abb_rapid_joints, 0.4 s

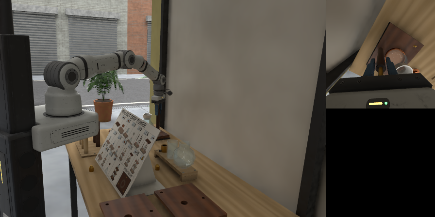R joints -4 76 41 0 63 85, 802 56 868, 0 0 -100, -99 -17 0, 31. Torso joints 599. Base. Camera -591 -984 1293, 79 57 -22, 59 -81 3
MoveAbsJ [-4.4,76.2,41.0,-0.2,62.7,84.5], vmax, fine, tool0;
g_MoveTo 31.3;
Set_torso [599.0];
Set_base [0.0,0.0,0.0];

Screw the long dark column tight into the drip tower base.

MoveAbsJ [-4.3,76.1,41.1,-0.1,62.6,31.9], vmax, fine, tool0;
Set_base [0.2,0.0,0.0];
